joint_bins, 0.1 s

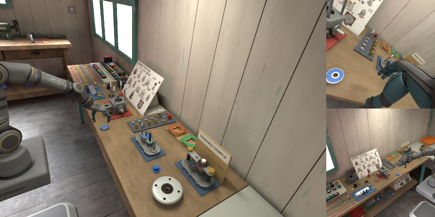R joints -32 2 -14 124 -46 34 76, 462 66 124, 1 0 -100, 91 -41 1, 58, tips 12 4 105, 20 74 106, 5 74 105. Torso joints 461. Base. Camera 248 -804 726, 50 70 -51, 84 -54 8

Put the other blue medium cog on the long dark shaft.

123 145 131 116 126 132 144 184 128 128 128 128 128 128 128 128 128 128 128 128 128
